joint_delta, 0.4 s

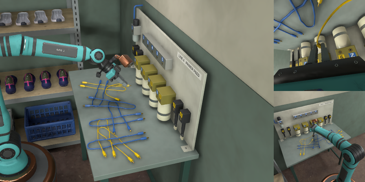R joints 1 -5 112 -29 35 41, 736 -69 138, 64 -28 -72, 40 92 -1, 11. Camera 278 -1407 983, 31 79 -53, 93 -35 2

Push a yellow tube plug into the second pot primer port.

R520555423759458130489
